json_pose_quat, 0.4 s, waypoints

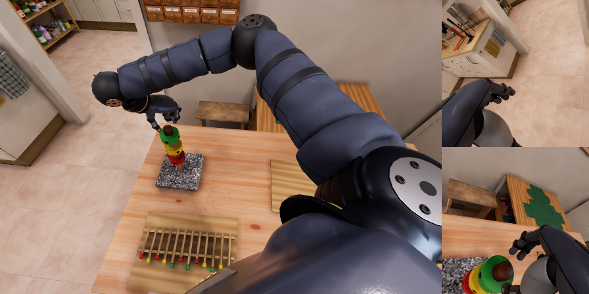R 567 -149 317, 0 1 -100, 24 -97 -1, 43, tips 13 18 124, 24 76 126, 6 75 125, -10 41 61, -22 40 55. L 497 384 507, 0 0 -100, -100 0 0, 96, tips 15 12 123, 21 -106 124, 4 -106 125, -13 -107 122, -28 -104 102. Base. Head -35 53. Camera 111 -43 768, 49 -35 -80, -58 -81 0
{"right": {"position": [0.567, -0.149, 0.317], "rotation": [0.004, -0.992, -0.123, 0.000], "gripper": 0.043, "thumb": [0.013, 0.018, 0.124], "index": [0.024, 0.076, 0.126], "middle": [0.006, 0.075, 0.125], "ring": [-0.010, 0.041, 0.061], "little": [-0.022, 0.040, 0.055]}, "left": {"position": [0.497, 0.384, 0.507], "rotation": [0.000, 0.707, -0.707, 0.000], "gripper": 0.096, "thumb": [0.015, 0.012, 0.123], "index": [0.021, -0.106, 0.124], "middle": [0.004, -0.106, 0.125], "ring": [-0.013, -0.107, 0.122], "little": [-0.028, -0.104, 0.102]}, "base": [0.000, 0.000, 0.000], "head": [-0.619, 0.929]}

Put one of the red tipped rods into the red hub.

{"right": {"position": [0.567, -0.149, 0.329], "rotation": [0.003, -0.992, -0.123, 0.001], "gripper": 0.042, "thumb": [0.015, 0.018, 0.124], "middle": [0.007, 0.075, 0.125], "ring": [-0.010, 0.040, 0.064], "little": [-0.021, 0.038, 0.058]}, "head": [-0.617, 0.929]}
